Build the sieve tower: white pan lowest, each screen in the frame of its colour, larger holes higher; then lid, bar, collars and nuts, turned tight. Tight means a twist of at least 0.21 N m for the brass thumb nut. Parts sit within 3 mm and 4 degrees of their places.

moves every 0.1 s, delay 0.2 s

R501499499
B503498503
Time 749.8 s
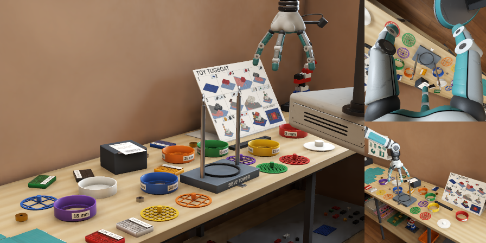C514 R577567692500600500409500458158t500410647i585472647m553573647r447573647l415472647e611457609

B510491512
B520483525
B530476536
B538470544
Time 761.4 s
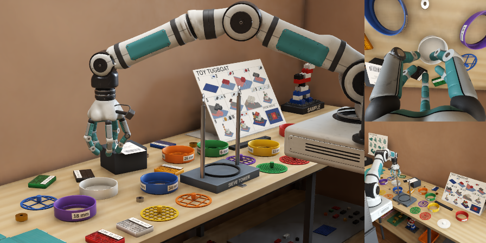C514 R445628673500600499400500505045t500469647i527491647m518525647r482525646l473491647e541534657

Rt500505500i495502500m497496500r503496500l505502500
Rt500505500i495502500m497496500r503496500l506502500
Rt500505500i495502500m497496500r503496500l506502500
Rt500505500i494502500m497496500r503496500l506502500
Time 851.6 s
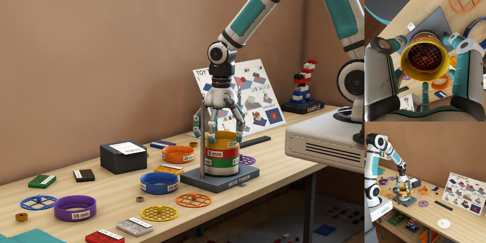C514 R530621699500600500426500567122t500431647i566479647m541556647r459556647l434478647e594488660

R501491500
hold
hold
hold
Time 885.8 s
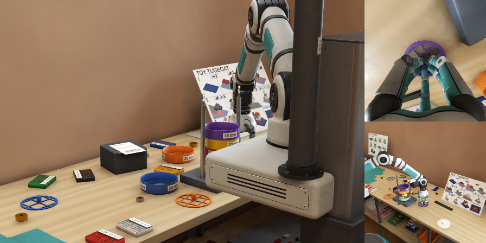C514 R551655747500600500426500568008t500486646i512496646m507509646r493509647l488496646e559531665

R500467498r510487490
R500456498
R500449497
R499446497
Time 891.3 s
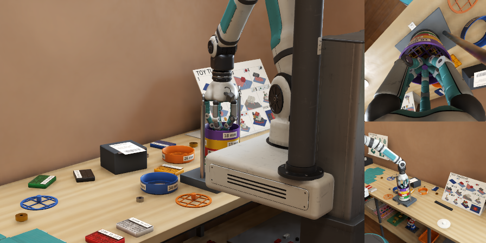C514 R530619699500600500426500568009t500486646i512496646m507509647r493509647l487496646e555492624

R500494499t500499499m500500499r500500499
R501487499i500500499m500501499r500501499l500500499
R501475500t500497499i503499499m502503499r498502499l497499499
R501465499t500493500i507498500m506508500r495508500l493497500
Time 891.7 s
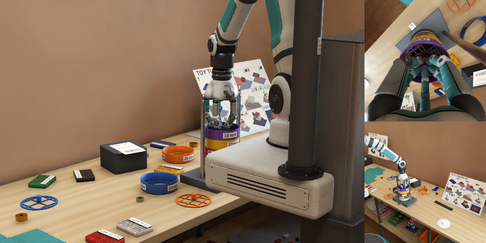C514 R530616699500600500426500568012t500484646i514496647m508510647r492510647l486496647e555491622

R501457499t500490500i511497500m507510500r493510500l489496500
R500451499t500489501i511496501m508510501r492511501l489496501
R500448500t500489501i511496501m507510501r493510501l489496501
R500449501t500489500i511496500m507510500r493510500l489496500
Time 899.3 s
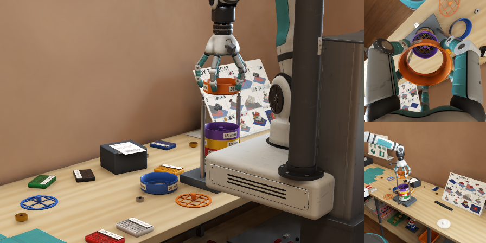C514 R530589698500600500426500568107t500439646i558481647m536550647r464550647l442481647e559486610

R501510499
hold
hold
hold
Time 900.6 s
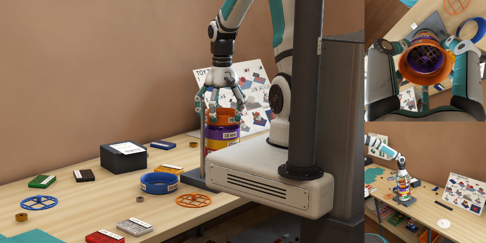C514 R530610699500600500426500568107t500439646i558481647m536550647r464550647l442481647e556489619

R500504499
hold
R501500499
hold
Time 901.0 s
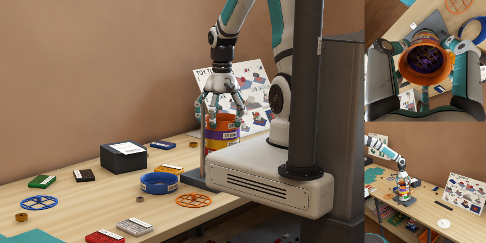C514 R530612699500600500426500568107t500439646i558481647m536550647r464550647l442481647e556490620

hold
Rt500507500i488506499m492489499r509490499l512504499
Rt500502500i496502500m497496500r503497500l504501500
Rt500499500i501500500m500501500r499500500l499500500
R501499500
Rt500499500i501500500m500501500r500501500
Rt500499500i501500500m501500500r500501500l499500500
Rt500497500i503499500m502502500r499502500l497499500
Rt500494500i506498500m504505500r496505500l493498500
Rl495498500
Rr498503500l497499500
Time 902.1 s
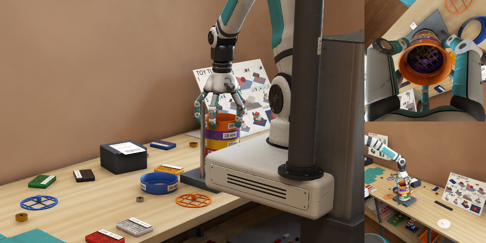C514 R530612699500600500426500568115t500434647i563480647m539553647r461553647l437479647e556490620

hold
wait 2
R501494499
R501489499
R500483499
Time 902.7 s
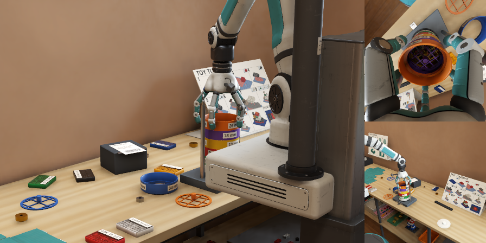C514 R530612699500600500426500568122t500431647i566479647m541556647r459556647l434478647e556490620

R500479499
R501479499
R501483500
R501491500
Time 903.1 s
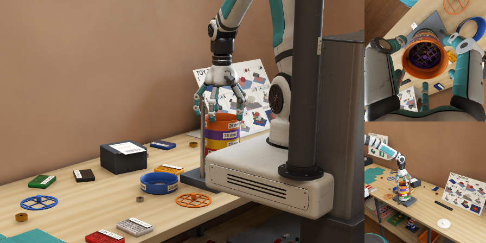C514 R530604699500600500426500568122t500431647i566479647m541556647r459556647l434478647e557488616

hold
hold
hold
hold
R501489499t500506500i497501500m498498500r502498500l503501500
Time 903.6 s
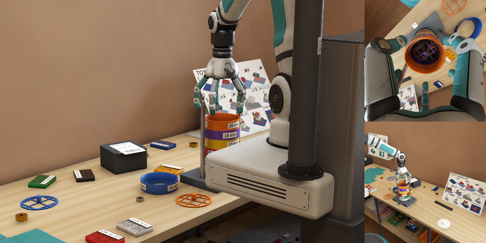C514 R530601699500600500426500568122t500431647i566479647m541556647r459556647l434478647e558488615

R501477499t500510500i494502500m496495500r504495500l506502500
R500465499t500512500i491503500m494492500r506492500l509503500
R500455499i489503500m494491500r506491500l511504500
R498451494i489503500m493491500r507491500l511504500
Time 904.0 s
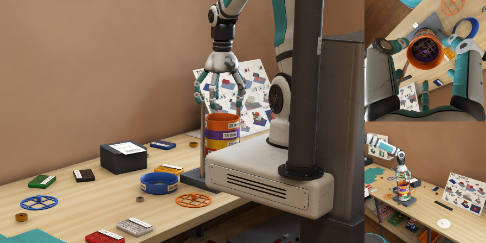C514 R530592699500600500426500568109t500440647i561481647m538552647r463552647l439480647e559486611

R494454486t500503500i489503500m493491500r507490500l511504500
R487468472t500504500i489504500m493490500r507490500l511504500
R482485460t500507500i489504500m493490500r507490500l511504500
R479499455t500509500i488504500m493490500r507490500l511504500
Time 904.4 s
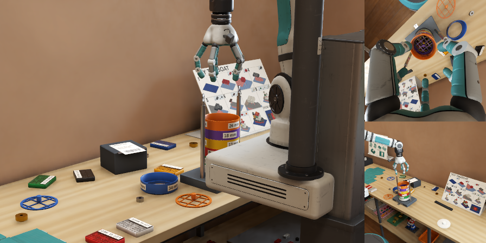C514 R527574692500600500427500568087t500445647i548484647m530541647r471541647l452485647e562484600

R478509454t500510500i489504500m493490500r507491500l511504500
R479516455t500511500i495502500m497495500r503496500l505501500
R481521458t500511500i495501500m497496500r503496500l505501500
R483529463t500502500i495501499m497496499r503495499l505501499
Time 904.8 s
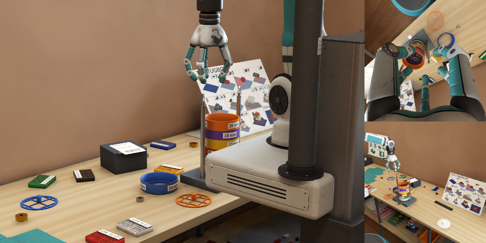C514 R517577672500600501426500568062t500457647i536489647m522530647r478530647l464489647e566482588

R486536469t500504498i489503497m493491497r507491497l511504497
R490543477t500502500i499500500m500499500r500499500l501500500
R493548484t500504499i498501499m499498499r501498499l502501499
R495550489t500507499i494502498m497495498r503495498l505502498
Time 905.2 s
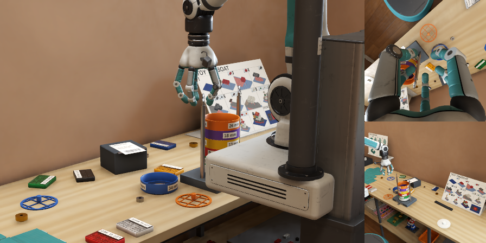C514 R510593657501600501427500568048t500463646i529490645m518524645r482524645l471491645e566482587

R497550492t500501501i503499501m502503501r498503501l497499501
R499551495t500499501
R499551496
R500548498
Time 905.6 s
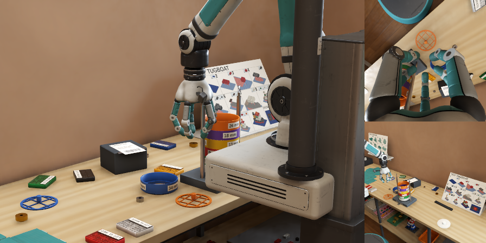C514 R509613654501600500426500568046t500467646i529491645m518524645r482524645l471491645e560483594

R501543499
R501533500
R501522500
R501511500
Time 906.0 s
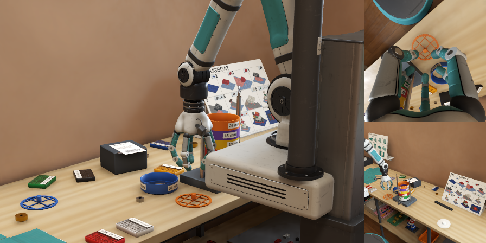C514 R508634653501600500426501568053t500465646i533489647m521528647r480528647l467489646e548487608

hold
hold
hold
hold
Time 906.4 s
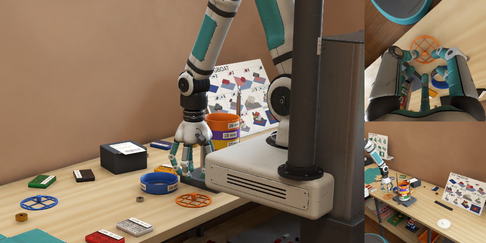C514 R508638653500600500426500568053t500465646i533489647m521528647r480528647l467489646e544489612

R501508500t500503500i497501500m498497500r502497500l503501500
R501517501t500505500i495502500m497496500r503496500l505501500
R501523501m497496500r503496500
R502525501t500505500i495502500m497496500r503496500l505502500
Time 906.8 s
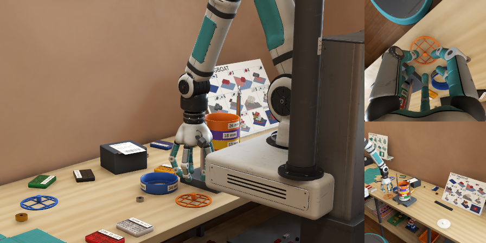C514 R508641653500600500426500568051t500467646i532490647m520527647r480527647l468490647e543490613

R502523500t500505500i495502500m497496500r503496500l505502500
R501520499t500505500i495502500m497496500r503496500l505502500
R501515499t500505500i495502500m497496500r503496500l505502500
R501510500t500505500i495502500m497496500r503496500l505502500
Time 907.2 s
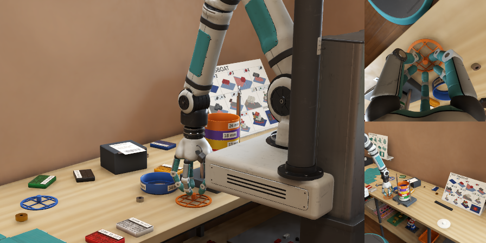C514 R508653653500600500426500568037t500474646i525492647m516522647r484521647l475492647e535497623

R501504500t500505500i495501500m497496500r503496500l505502500
Rt500505500i494501500m496496500r503495500l505502500
R501499500t500505500i494501500m496495500r504495500l505502500
Rt500505500i494502500m496495500r504495500l505502500
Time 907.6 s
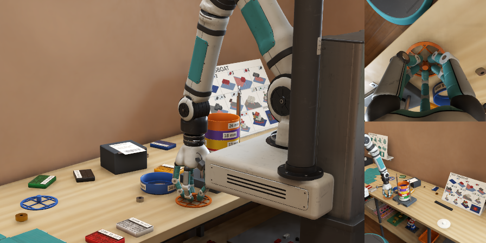C514 R508656653500600500426500568026t500480647i519494647m513517647r487517647l481494647e534498624

R501500500t500505500i494502500m497495500r504495500l506501500
Rt500505500i494502499m496495499r504495499l506501499
Rt500505500i495502499m496495499r504495499l506502499
Rt500501500i497501499m499498499r502498499l502501499
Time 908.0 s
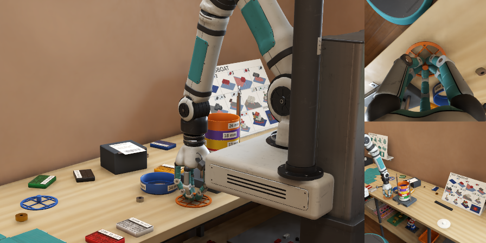C514 R508656653500600500426500568014t500485647i514495647m509513647r491512647l486495647e534499625

Rt500504497i492503495m496494496r505493495l507503496
Rt500508494i486505491m492489492r508488491l513504492
R501499500t500510493i484506489m491487490r510486489l515505490
R501495500r509487491
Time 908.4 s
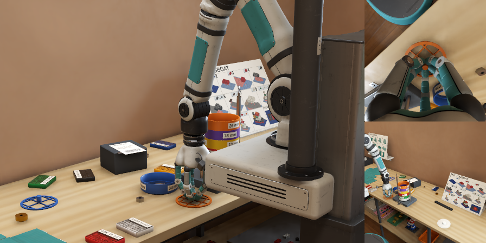C514 R508656653500600500426500568009t500487646i512496647m507510647r492510647l488496647e534499625

R501489500t500509495
R501480499i485505491m492489492
R501470499
R501459501
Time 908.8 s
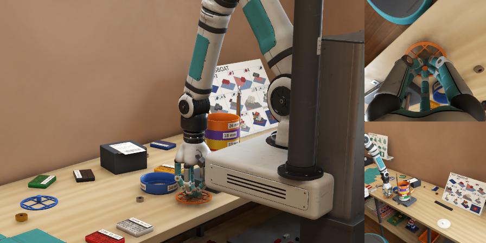C514 R508651653500600500426500568008t500488646i511496646m507510646r492510646l488496646e537496621

R502452502
R502449503
R503449504
R503449505
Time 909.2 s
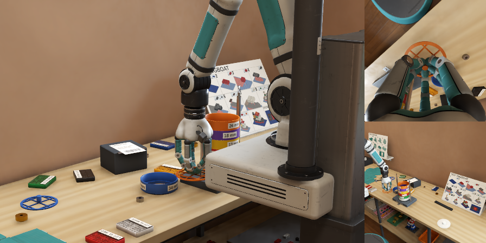C514 R509631654500600500426500568008t500488646i511496647m507510646r492510646l488496646e549487607

R503448505
R503448505
R504449506
R505450508
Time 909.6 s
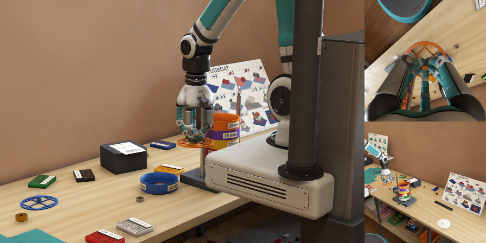C514 R510608656500600500426499568008t500488646i511496647m507510646r492510646l488496646e561483594

R505450511
R507452515
R510455520
R515462528r510488491
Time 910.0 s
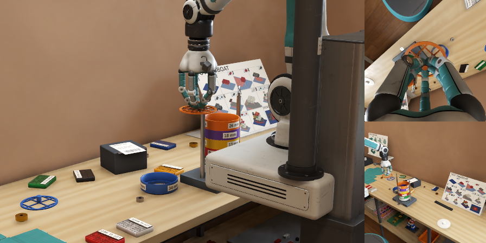C514 R512585661500600500426500568008t500488646i511496647m507510646r492510646l488496646e568482586

R518470536
R520481542
R522491545
R523499546
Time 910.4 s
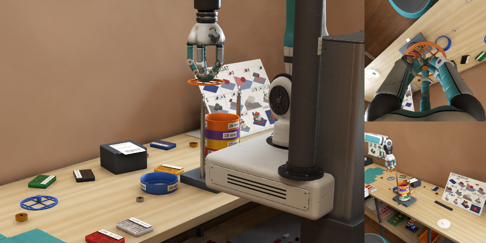C514 R519572676500600500426500568008t500488646i511496647m507510646r493510646l488496646e565482589

R523505545
R519520537
R514534526
R508541513
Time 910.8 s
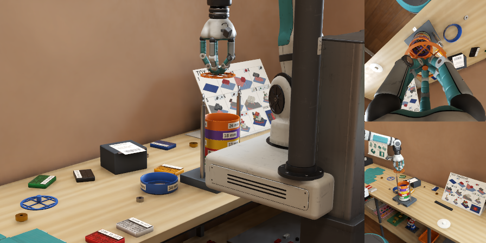C514 R528575695500600499426500568008t500488646i511496647m507510646r493510646l488496646e561484603

R503542503
R500533499
R500522499
R501511499
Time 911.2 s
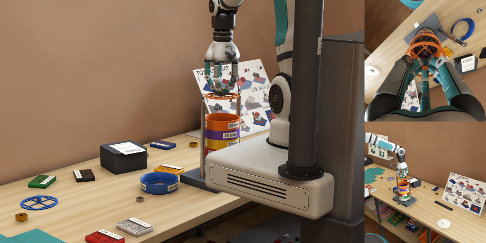C514 R530593699500600500426500568008t500488646i511496647m507510646r493510646l488496646e559486612

hold
hold
hold
hold
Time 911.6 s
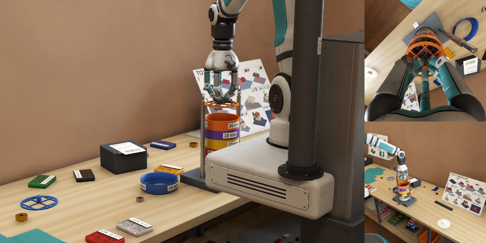C514 R530596699500600500426500568008t500488646i511496647m507510646r493510646l488496646e559487613

R500508499
R500518499
R500521499
R500520499
R501519499i484504490l514504491
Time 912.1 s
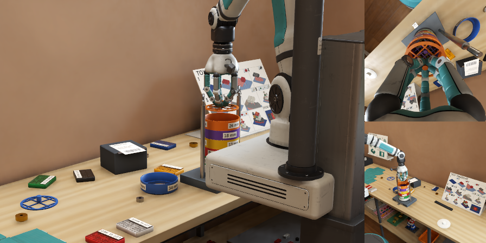C514 R530601699500600500426500568008t500488646i511496647m507510646r493510646l488496646e558488615

R501516499
R501515499
R501513500
R501507499
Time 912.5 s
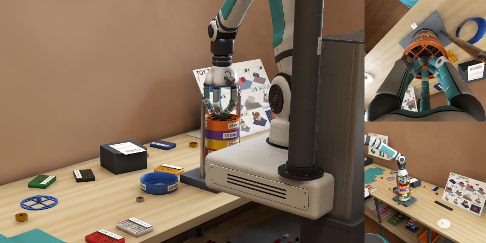C514 R530609698500600500426500568008t500487646i511496646m507510646r493510646l488496646e556489619

R501502499
hold
hold
R501499499t500504498i492502496m496494497r505494496l507502496
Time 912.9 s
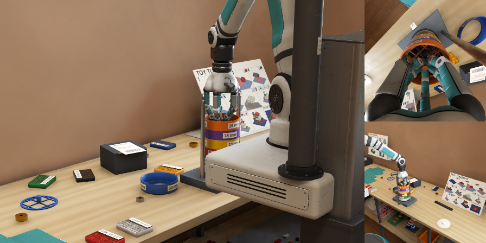C514 R530612698500600500426500568008t500487646i511496646m507510646r493510646l488496646e556490620

R501498499t500501500i499500500m500499500r500499500l501500500
Rt500499500i501500500m500501500r500501500l499500500
R500497500m500501499
R500493500t500499499i500500499m500501499r500501499l499500499
R501486500i501500499m501501499r499501499
R501474499t500495500i505498500m503504500r497504500l495498500
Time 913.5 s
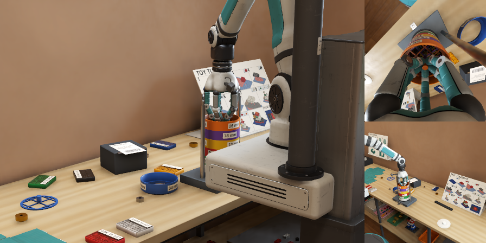C514 R530611698500600500426500568012t500486646i513495647m508511646r492511647l486495647e556489619

R501462499t500491500i511497499m505507500r494508500l492497500
R501453499t500488501i512496500m507509501r493509500l489497501
R500449499t500488500i512497500m507510500r493510500l488497500
R497447498500501500500t500488501i511497501m507510501r493510501l488497501
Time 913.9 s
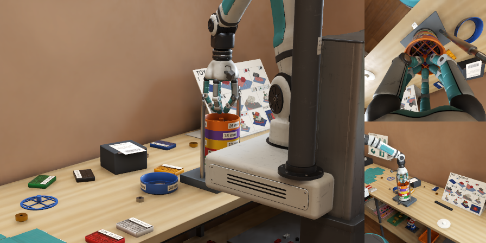C514 R530598698500600500426500568024t500479646i519493646m511516646r488516646l481493646e559487612

R491450496499502500500t500489500i511497500m507510500r493510500l488496500
R477463490499504500500t500489500i511496500m507510500r493510500l488496500
R463479483500505500500t500489500i512496500m507510500r493510500l489496500
R455494479500506500500t500489500i512496500m507510500r493510500l489496500
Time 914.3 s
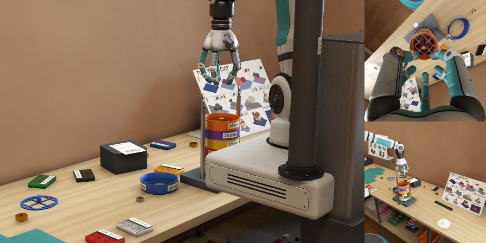C514 R528578698500600500428500569049t500466647i531490646m519526647r481526647l469490647e560485606

R453505479500506500500t500489500i512496500m507510500r493510500l489496500
R454514480500506500500t500489500i511497500m507510500r493510500l489496500
R456519480500507501500t500488500i511497500m507510500r493510500l488496500
R460526481500507501500t500488500i511496500m507510500r493510500l488496500
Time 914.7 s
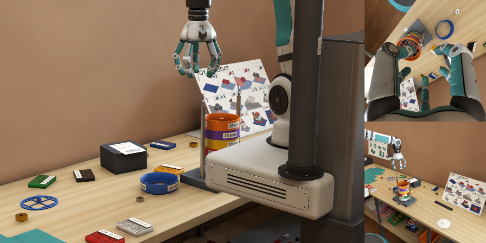C514 R507575688501600500435500576081t500451647i546485646m528539646r472539647l454485647e556485604

R465533484499507501500t500489500i511496500m507510500r493509500l488496500
R474540488499507501500t500489500i511496500m507510500r493509500l489497500
R482546491500506501500t500489500i511496500m507509500r493509500l489497500
R488550494500506501500t500489500i512496500m507509500r493510500l489497500
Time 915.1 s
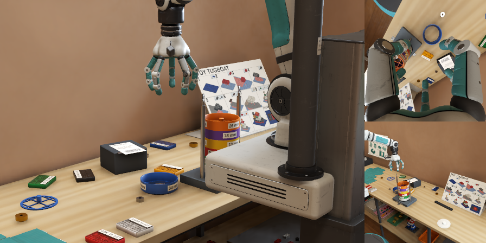C514 R489588680501600500444501583110t500436647i559481647m536551647r463551647l440480647e548487609

R492551495500507501500t500492500i509497500m506507500l491497500
R496551497501506501500
R498551498501506500500
R499549499500505500500
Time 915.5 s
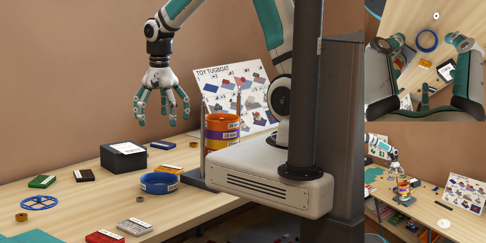C514 R484611678501600500452501588135t500424647i572476647m544561647r456561647l428477647e540492616

R500545499500504501500r499501500
R501535499
R502523499
R501510500
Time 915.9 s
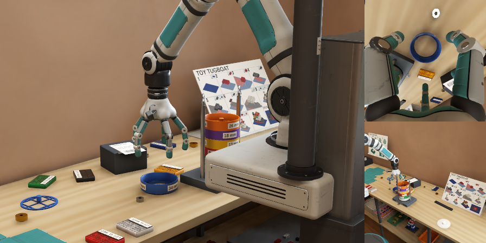C514 R483632677501600500459500591137t500423647i573476647m545562647r455562647l427476647e532499624

R501502500
hold
R501499500
hold
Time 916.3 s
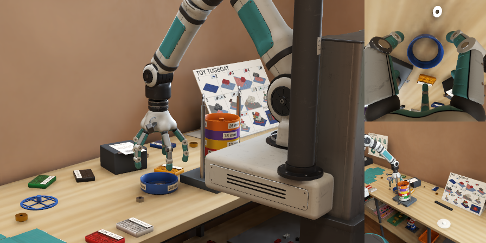C514 R483637677500600500459500591137t500423647i573476647m545562647r455562647l427476647e531500625

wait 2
R501508500t500504500i497501500m498498500r501498500l502501500
R501517501t500506500i496502500m497497500r502497500l504501500
R501523501t500505500m497497500
R501524501i496502500m497496500r502497500l504501500
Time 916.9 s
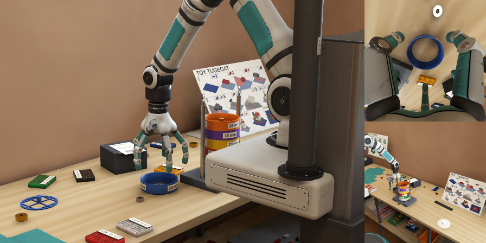C514 R483641677500600500459500591133t500426647i571477647m544560647r456561647l429477647e529502627

R501523500t500501500i496501500m498496500r503497500l504501500
R501520499t500501500i496501500m498496500r503497500l504501500
R501515499t500502500i496501500m497496500r503497500l504501500
R501509500t500503500i496501500m497496500r502496500l504501500
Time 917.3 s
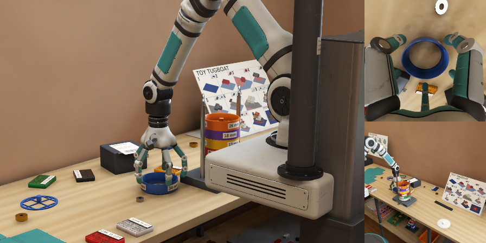C514 R483651678500600500459500591125t500429647i566479647m541556647r458557647l433478647e525508632

R501504500t500503500i496501500m497496500r502496500l504501500
R501501500t500503500i495501500m497496500r502496500l504502500
Rt500503500i495502500m497496500r503497500l504502500
Rt500504500i495502500m497496500r503497500l504502500
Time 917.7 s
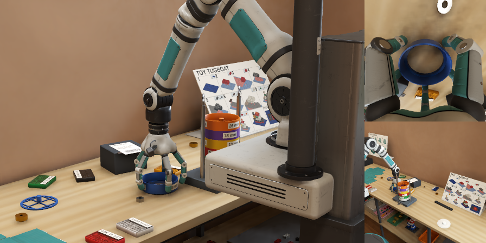C514 R483654678500600500459500591116t500432647i562480647m538552647r461553647l438479647e524509633

Rt500504500i495502500m497496500r503496500l504501500
Rt500504500i500501500m500501500l499500500
Rt500504500i501500500m500501500r499500500
Rt500501500i496501500m498497500r502497500l504501500
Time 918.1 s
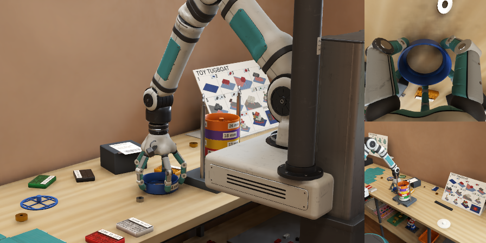C514 R483654678500600500459500591109t500437647i559481647m536550647r463551647l438480647e524509633

Rt500505500i489503499m493490499r507491499l511503499
Rt500510500i483505499m489484498r511485499l517505499
Rt500511499i483506498r511485498l517506499
R501495500r510487499
R501488500
R501477500
R501468500500499500500
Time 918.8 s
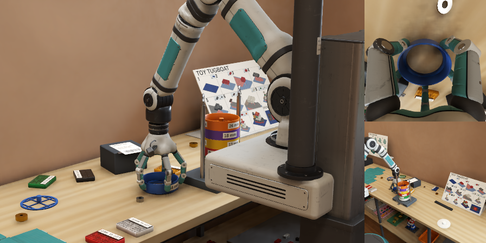C514 R483653678500600500459500591106t500438646i557481646m535548646r464549647l440480647e525508632

R501457500500497500500
R502449500500495500500
R503446501499495500500
R504446501499495500500
